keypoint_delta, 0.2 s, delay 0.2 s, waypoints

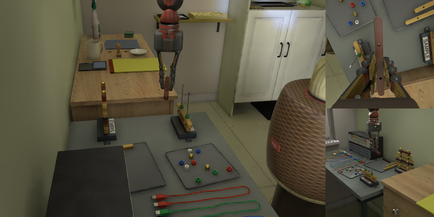R 26 382 919, 0 100 0, -100 0 4, 15. Base. Camera 1384, 1 46 89, 100 -3 0

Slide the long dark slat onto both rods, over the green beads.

R552490551485500505516500495 B500500500
